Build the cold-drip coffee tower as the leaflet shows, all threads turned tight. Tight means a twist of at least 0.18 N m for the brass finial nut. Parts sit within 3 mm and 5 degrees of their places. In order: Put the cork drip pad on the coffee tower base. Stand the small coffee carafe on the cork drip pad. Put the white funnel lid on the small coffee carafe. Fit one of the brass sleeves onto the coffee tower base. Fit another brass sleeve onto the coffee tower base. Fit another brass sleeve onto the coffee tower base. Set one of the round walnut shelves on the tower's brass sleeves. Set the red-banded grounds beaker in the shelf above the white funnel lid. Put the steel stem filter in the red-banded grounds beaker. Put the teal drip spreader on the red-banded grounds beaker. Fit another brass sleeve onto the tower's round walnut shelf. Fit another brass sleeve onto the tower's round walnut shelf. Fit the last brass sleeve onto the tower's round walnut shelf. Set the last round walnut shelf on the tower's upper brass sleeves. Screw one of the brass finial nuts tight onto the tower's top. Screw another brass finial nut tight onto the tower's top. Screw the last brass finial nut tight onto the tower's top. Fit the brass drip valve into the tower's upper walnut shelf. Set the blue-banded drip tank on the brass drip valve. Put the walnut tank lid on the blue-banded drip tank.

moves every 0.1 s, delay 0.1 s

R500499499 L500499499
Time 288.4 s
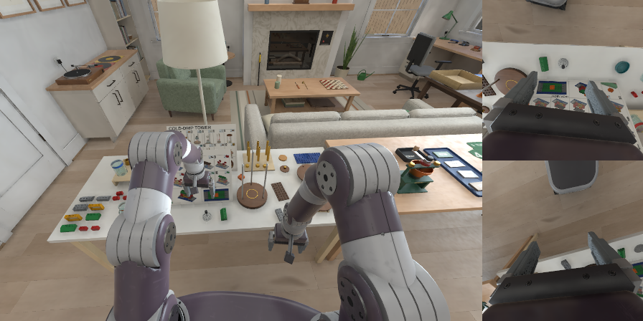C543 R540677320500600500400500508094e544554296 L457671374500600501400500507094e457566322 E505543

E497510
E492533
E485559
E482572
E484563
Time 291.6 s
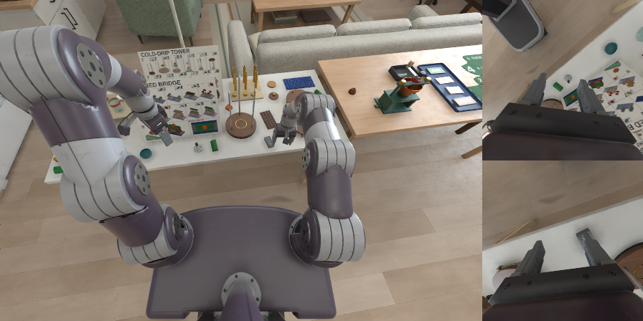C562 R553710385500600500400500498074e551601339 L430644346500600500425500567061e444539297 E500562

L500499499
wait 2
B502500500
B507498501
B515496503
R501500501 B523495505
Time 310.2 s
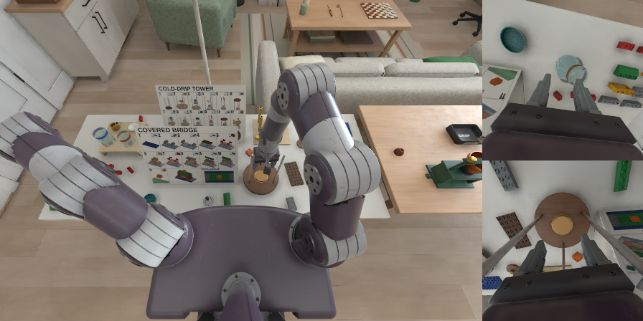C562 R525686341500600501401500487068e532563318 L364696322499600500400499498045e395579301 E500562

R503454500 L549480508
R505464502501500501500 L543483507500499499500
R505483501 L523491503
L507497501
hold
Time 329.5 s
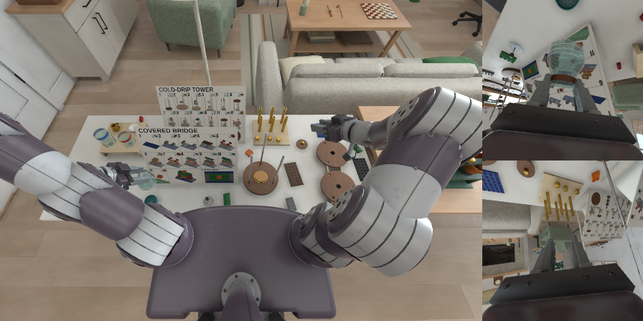C562 R572643362461564566414500449032e569553289 L405675323540581544429497570044e397561291 E500562

L500489502508484494500e494500487
L500489502508485494500e494501488
L500490502508485495500e494502488
L499490502508484496500e494503489
L499491501507487496500e494503491
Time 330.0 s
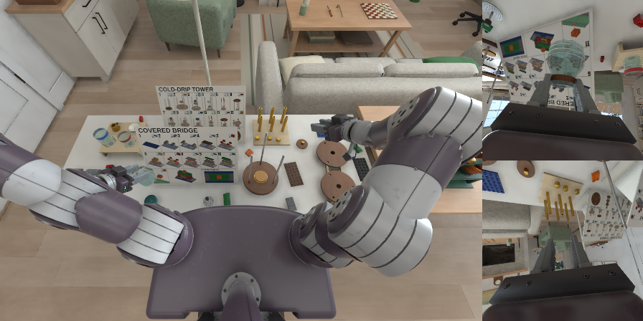C562 R571643362461564566414500449032e569553289 L405669325531568566411496546044e394561284 E500562

L500494500504493498500e556513473
Le559512477
Le560511478
Le560511478
Le560511478
Le560511478
Le560511478
Le560511478
Le560511478
Le560511478
Le560511478
Le560511478
Le560511478
hold
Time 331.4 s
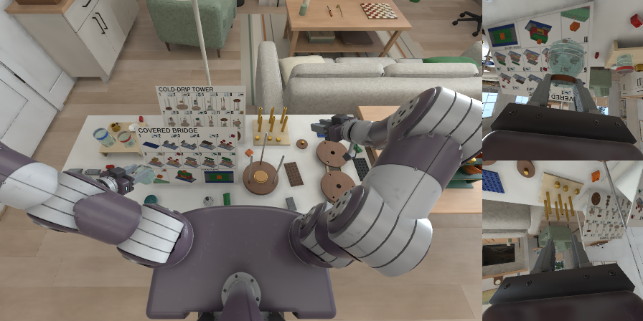C562 R572643362461564566414500449032e569553289 L405668325527564572408497538044e393562282 E500562

hold
hold
L500499499
hold
hold
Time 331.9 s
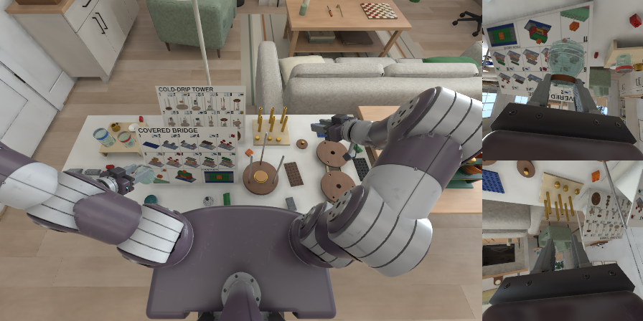C562 R572643362461564566414500449032e569553289 L404667325526564572407496537044e393561282 E500562

hold
L492495508501498499500
L483491517501496499500
L475488525500495500500
L469485530500495500500
L466484532501494500500
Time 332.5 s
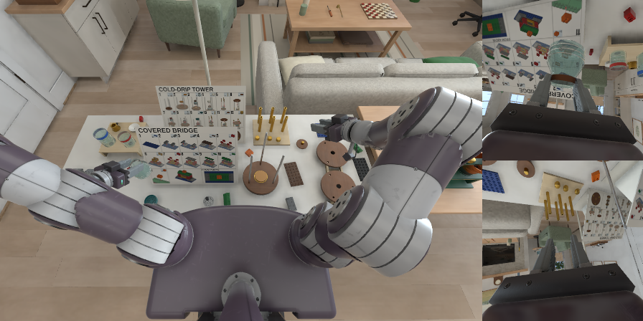C562 R572643362461564566414500449032e569553289 L398665332524564573406497533044e395560285 E500562

L465483533501494500500
L465483533501494499500
L465483533501494499500
L466484532501494500500
L467484531501494500500
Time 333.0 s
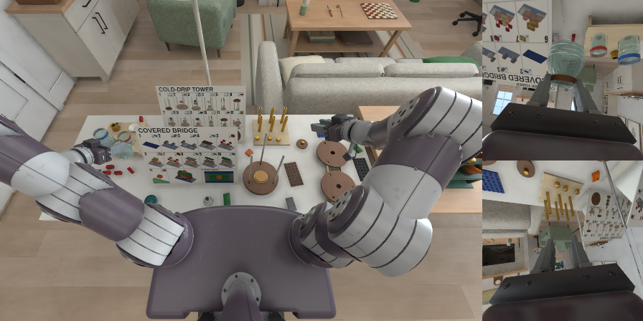C562 R572643362461564566414500449032e569553289 L379656350518563576403499524044e398560290 E500562

L471485527501495500500
L478488520501496500500
L488493511
L496496503
hold
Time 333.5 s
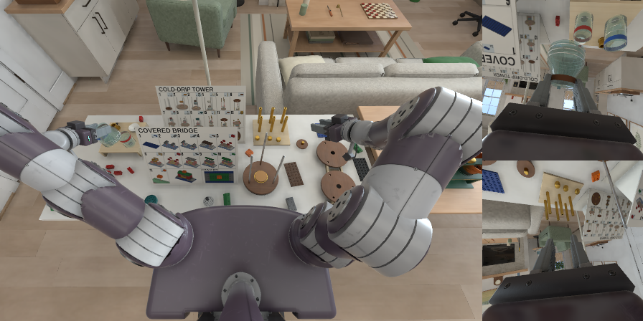C562 R572643362461564566414500449032e569553288 L366651362512562577401499517044e398563294 E500562

hold
hold
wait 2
L502498498
hold
hold
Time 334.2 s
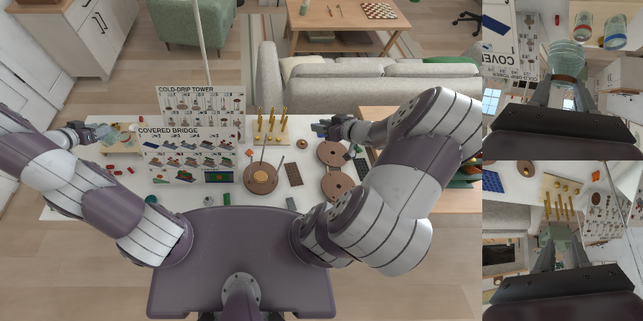C562 R572643362461564566414500449032e569553289 L366651362512562577401499516044e398563294 E500562

hold
B498498500
B493492500
B485483500
B477474500
B470466501
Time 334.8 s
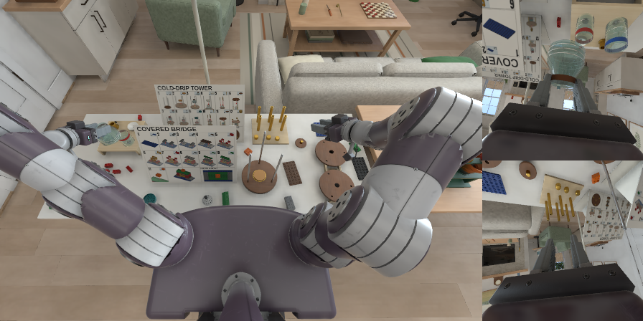C562 R572643362461564566414500449032e571553287 L367651361512563577401499516044e400562292 E500562

B465461501
B460456500
B458453500
B457451501
B457451501
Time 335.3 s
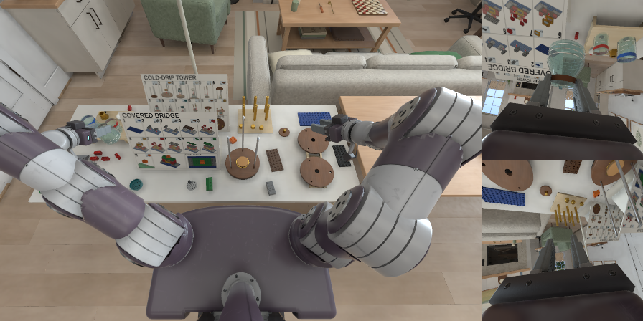C562 R572643362461564566414500449032e569553288 L366650362512562577401499516044e398563293 E500562

B459453500
B462457500
B466462501
B472469501
B480477500
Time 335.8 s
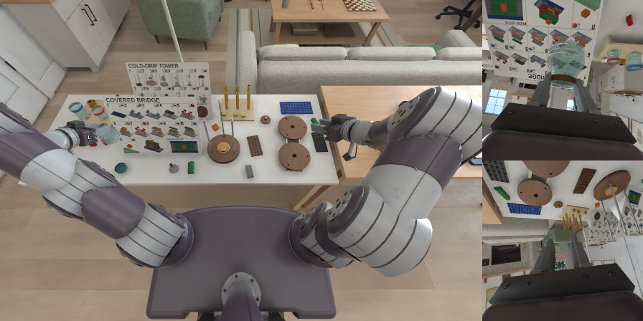C562 R571643363461564566414500449032e568553289 L365650362512562577401499516044e397563294 E500562

B487486500
B494494500
hold
hold
hold
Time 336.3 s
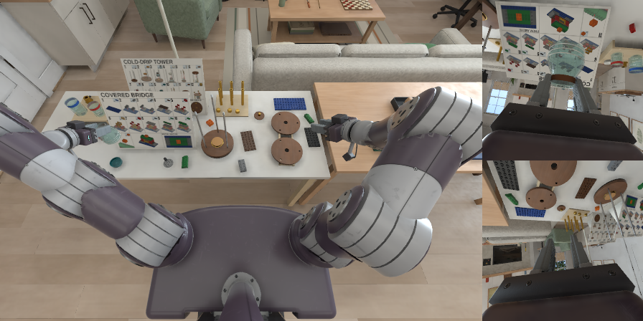C562 R571643362461564566414500449032e569553289 L365650362512562577401499516044e397563294 E500562

hold
hold
hold
hold
hold
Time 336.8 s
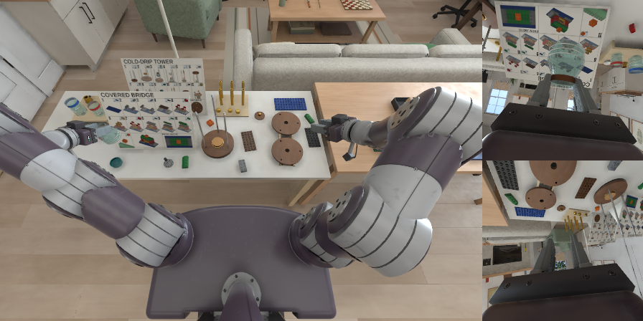C562 R571643362461564566414500449032e569553289 L366650362512562577401499516044e398563294 E500562

L501513499
L501529499
L501543499500500500500
L500551499
L500554500
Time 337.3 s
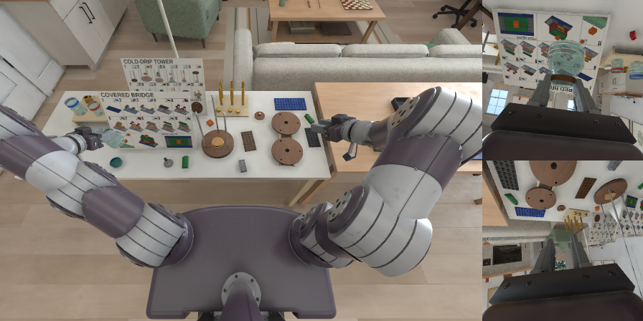C562 R571643362461564566414500449032e569553289 L366662362513562577401499517044e394571296 E500562

L501555499
L502554499499500500500
L501553499
L501545499
L501535498500499500500
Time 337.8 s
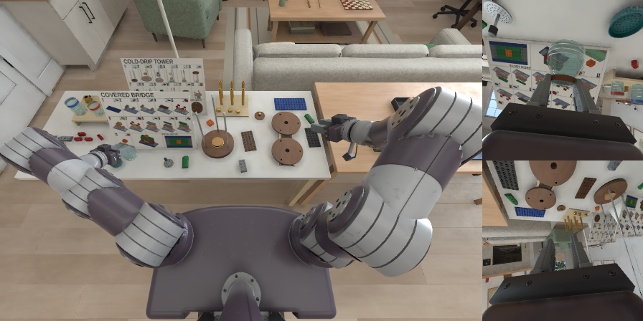C562 R572643362461564566414500449032e569553288 L366694363514563577402500517044e386599301 E500562

L501518499
L501506499
L501499499
hold
hold
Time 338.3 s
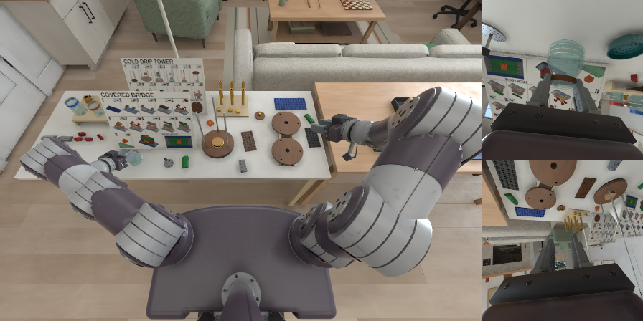C562 R572643362461564566414500449032e569553288 L366701363513563577401500517044e386604301 E500562

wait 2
L501505499
L501510499
L501510499
L500506499
L501503499
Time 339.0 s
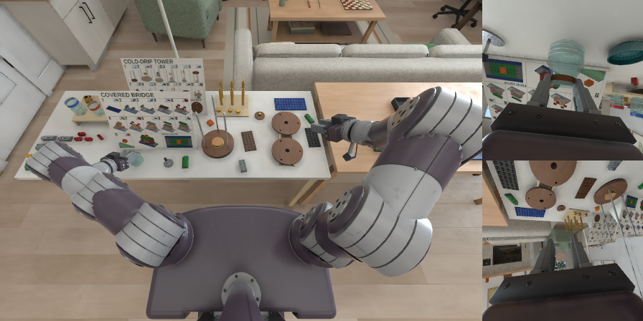C562 R572643362461564566414500449032e569553289 L366705363513563577401500517044e386608301 E500562

L501502499499500500500
hold
hold
L500503499499499500513
hold
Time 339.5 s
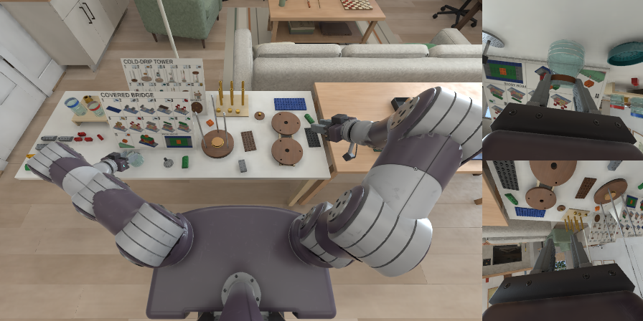C562 R571643362461564566414500449032e569553289 L365705363513563577401500517044e386608302 E500562

hold
hold
hold
hold
L501498499
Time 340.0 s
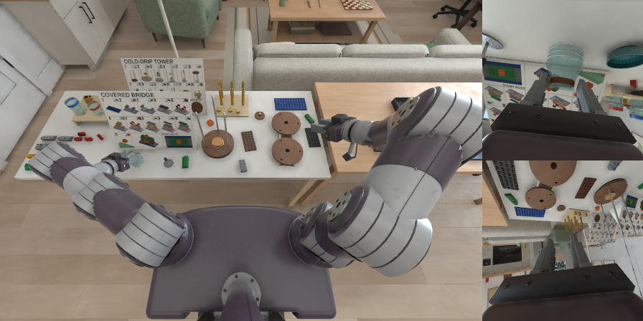C562 R572643362461564566414500449032e569553289 L366706363512564576401500516057e386609302 E500562

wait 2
L501498499
L500493495
L499486490
L498479484
L497475480
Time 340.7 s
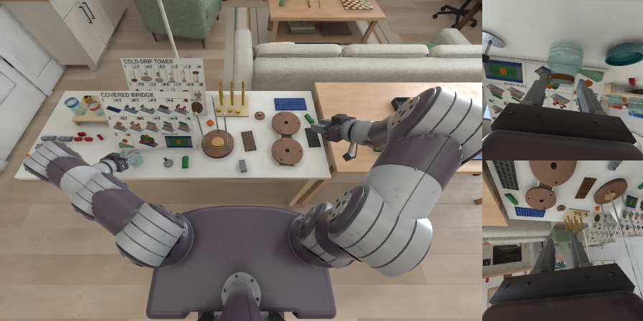C562 R572643362461564566414500449032e569553288 L365704361512564576401500516057e385605300 E500562

L498471483
L500468488
L505475488497500500500
L509486484492500501500
L513496477487499502500
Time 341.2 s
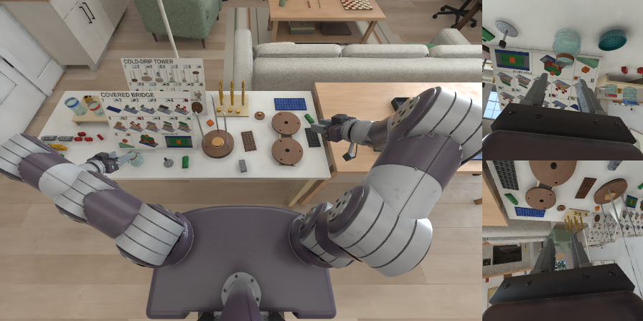C562 R572643362461564566414500449032e569553289 L365690353512565575401500515057e385590296 E500562

L516501472484498502500
L518504469482497502500
L518504468481497503500
L518504468480497503500
L518504468480497502500
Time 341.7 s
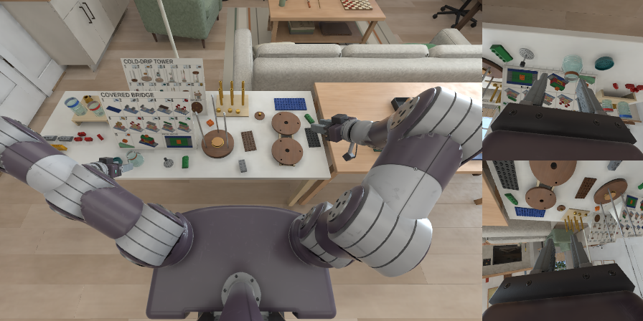C562 R572643362461564566414500449032e569553289 L374691337505586552401500510057e391575297 E500562

L518504469481497501500
L518504468481497501500
L518504467481497501500
L518503467481496501500
L517503472483496501500
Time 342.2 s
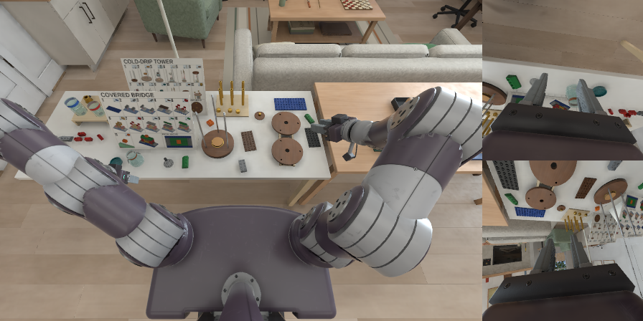C562 R572643362461564566414500449032e569553289 L382692323501597523400500505057e396569299 E500562

L513502478487497501500
Re500500500 L511502482490498500500e503501505
L508502486493498499500
hold
hold
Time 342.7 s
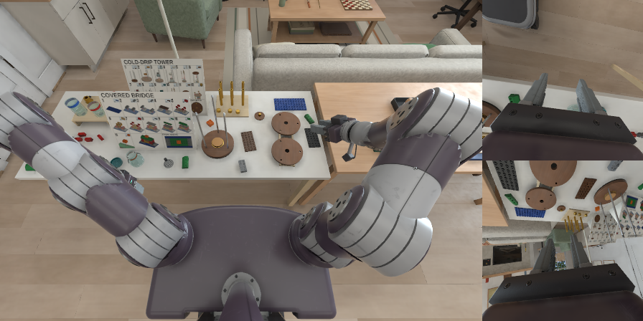C562 R571643362461564566414500449032e569553289 L388695313501600503400501499057e398569303 E500562

L502500498
hold
hold
hold
hold
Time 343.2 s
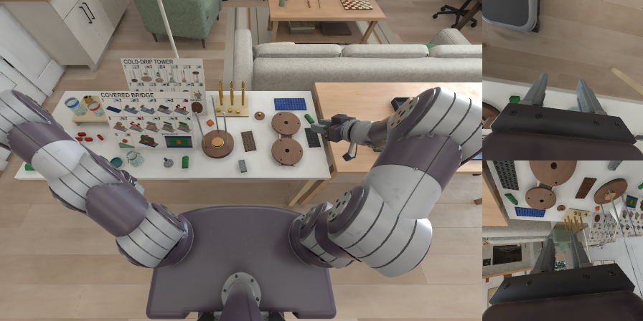C562 R572643362461564566414500449032e569553289 L388694312501600502400501499057e399568303 E500562

B501500500
B507503500
B518508500
B530514500
B541519499
B550523499
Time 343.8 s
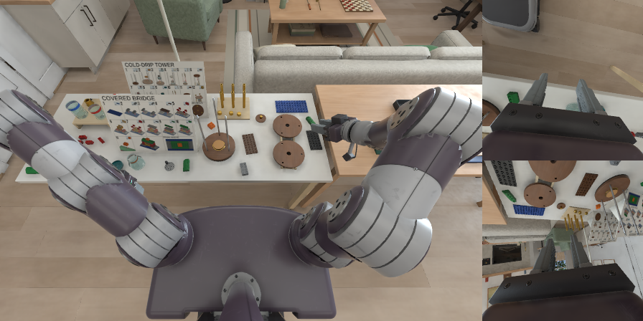C562 R571643363461563567414500449032e568553291 L388694313500600502400500499057e398568305 E500562

B555524500
B556525500
B554524499
B548522499
B541519500
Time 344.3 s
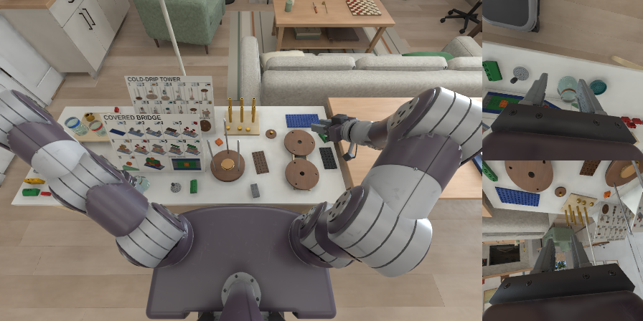C562 R572643362461564566414500449032e568553290 L389694311501600501400501499057e398568304 E500562

B532515500
B520509500
hold
hold
hold
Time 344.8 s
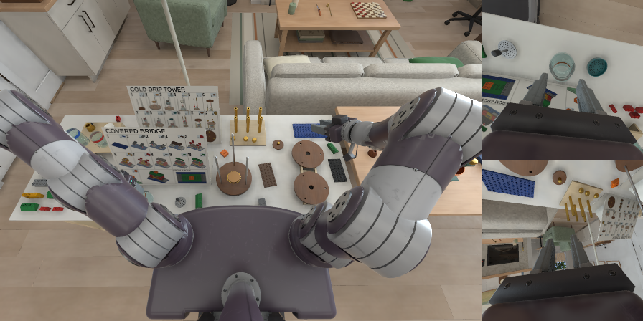C563 R572643361461564566414500449032e570553286 L389694310501600501400501499057e400568300 E500562

hold
hold
hold
hold
hold
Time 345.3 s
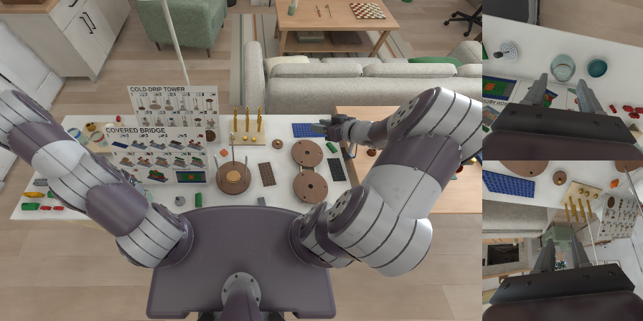C562 R572643362461564566414500449032e569553288 L389694312501600502400501499057e399568302 E500562

L501498499500500500504
L501500500
L501509500
L500516500499500501500
L500512500
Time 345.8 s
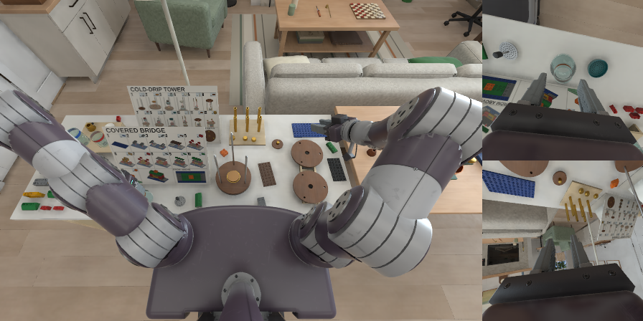C562 R571643362461564566414500449032e569553289 L389696312501600501400501499061e398570304 E500562

L500504499
hold
hold
hold
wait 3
L500507501500501500500
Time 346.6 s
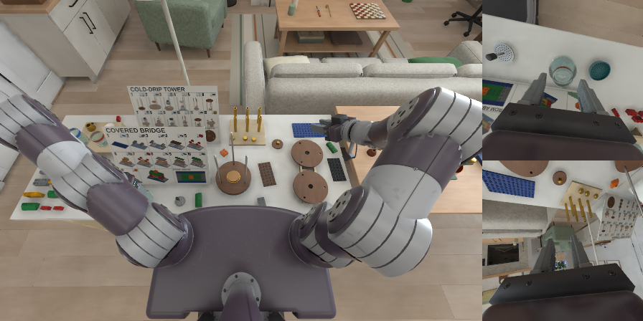C562 R572643362461564566414500449032e569553289 L389699312500600501400500499061e397573305 E500562

L500515501
L500519501
L500518500500500500500
L500511499500500500500
hold
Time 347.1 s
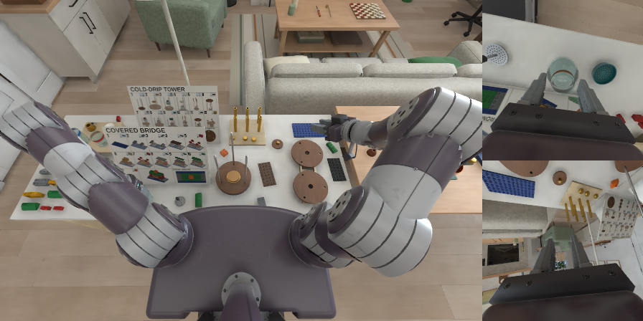C562 R572643362461564566414500449032e569553288 L389708312500600500400500500061e395581307 E500562

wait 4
L500499500
hold
hold
hold
L500499499500500500474
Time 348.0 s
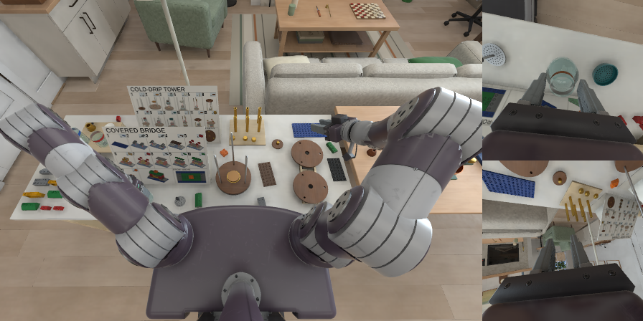C562 R572643362461564566414500449032e569553289 L388708313500600500400500500061e395581307 E500562

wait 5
L501499499
hold
hold
L501499499
hold
hold
hold
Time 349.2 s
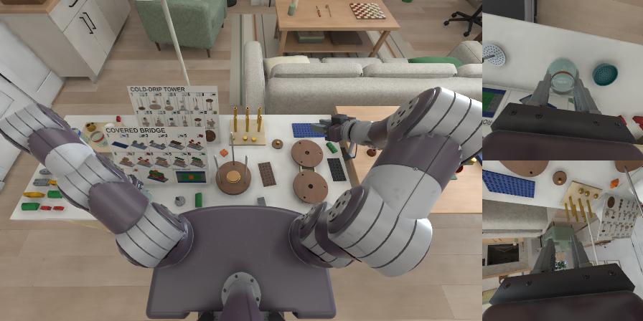C562 R572643362461564566414500449032e569553289 L388708312500600500400500500045e395581307 E500562

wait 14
L501494499
L501485499
L501477500
L504469504
L507458512499499500500
L509452517
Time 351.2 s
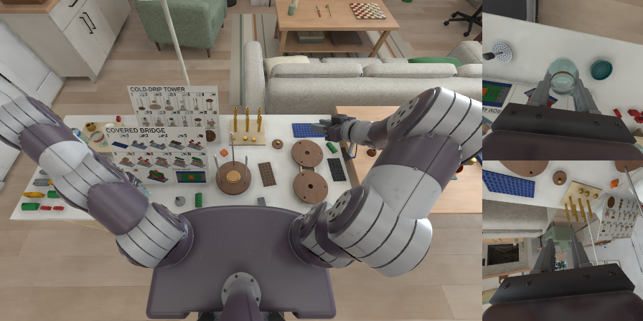C562 R572643362461564566414500449032e569553289 L389699313500600501400500500045e398573305 E500562

Re499502498 L509450520e533462496
L510451520497499500500
Re497504496 L510451519e542472487
L509449521e544476484
L511444523494499502500e550478479
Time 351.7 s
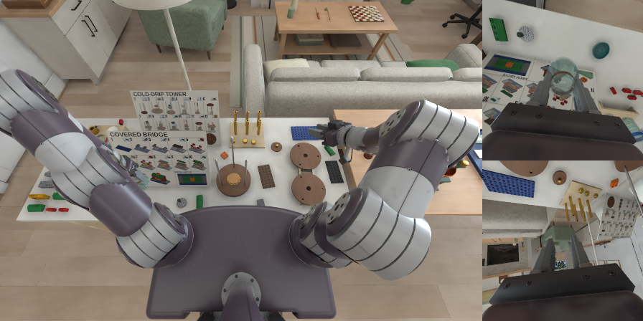C562 R571650362461564566414500449032e569560289 L393682323502600505400502498045e408559304 E500562

L513425531e560470474
L519404540494498502500e570462468
L526383549e580455463
L535364558e590449459
L548348567494497502500e600445456
L564335576e610441454
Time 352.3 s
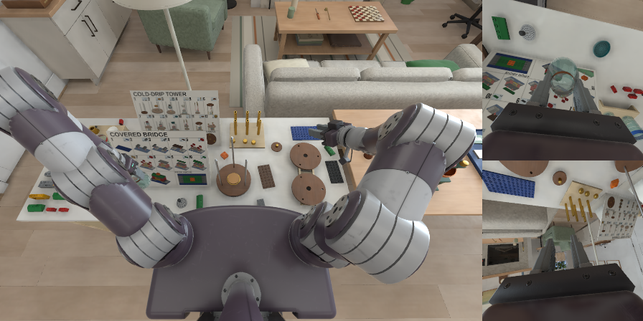C562 R572650362461564566414500449032e569560288 L394681323502600505400502498045e409558304 E500562

L583327584494496502500e620439453
L605322592e629437453
L627320598e638436454
L649319604494495503500e647435456
L672319609e655436458
L694319615494494503500e663437461
L717322619e672438464
L739325622494493503500e680440468
L761333622e689442472
L782342621e698445477
L800355616494492503500e706448481
L816370610e715451485
L816395593493492502500e709464486
L817419579e708475489
L812442562492492502500e705487491
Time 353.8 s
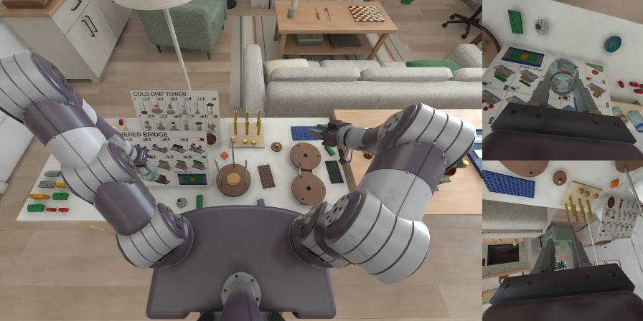C562 R572650362461564566414500449032e569560289 L408675331501600506400501496045e418553307 E500562

L795468541492494501500e691503491
L755490519491497501500e664518489
L685506498e618529485
L629513495e585533489
L613518496e578535492
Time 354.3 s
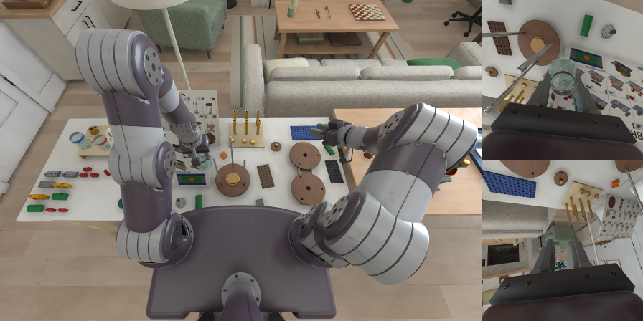C562 R571650362461564566414500449032e566559288 L460668340504600507401505491045e455546311 E500562

L617520496491498505500e581536493
Le582536493
Le582536492
Le581535492
Le581535492
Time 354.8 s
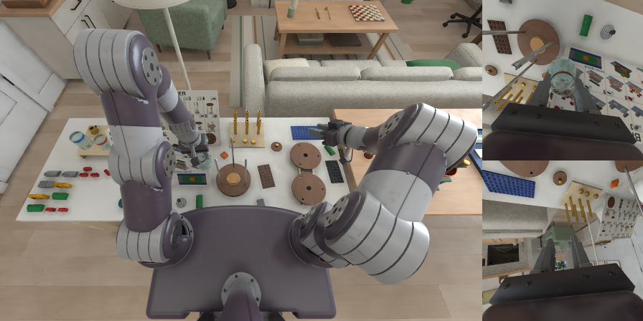C562 R571650362461564566414500449032e568560288 L460668340505600507401506490045e456546311 E500562

Le581536493
Le581536493
Le581536493
L500499499500500500500
hold
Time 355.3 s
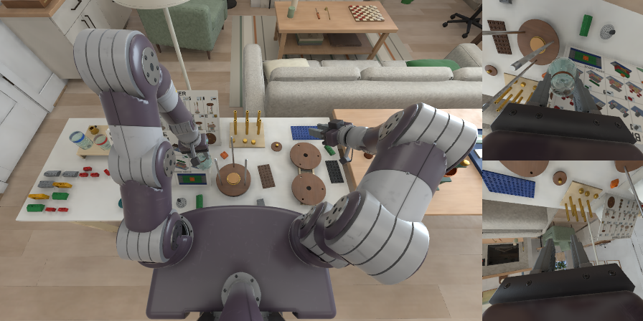C562 R571649362461564566414500449032e568560288 L461668340505600507401506490045e456546311 E500562

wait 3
L499499498
L499498494500500498500
L498498491501501496500
L497498490501501495500
L496498489501500496500
